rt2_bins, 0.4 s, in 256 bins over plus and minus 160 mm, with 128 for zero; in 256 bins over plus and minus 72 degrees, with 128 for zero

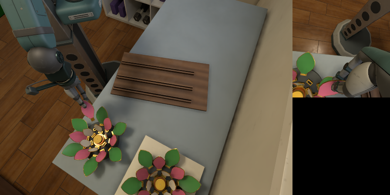R 28 -519 176, 15 -58 -80, -20 77 -60, 0, tips 15 37 125, 21 50 125, 4 55 125. Base. Camera 256 -769 710, 4 39 -92, 98 -19 -4

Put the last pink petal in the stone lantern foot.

0 117 124 90 128 128 118 255 128 128 128 128 128 128 128 128 128 128 128 128
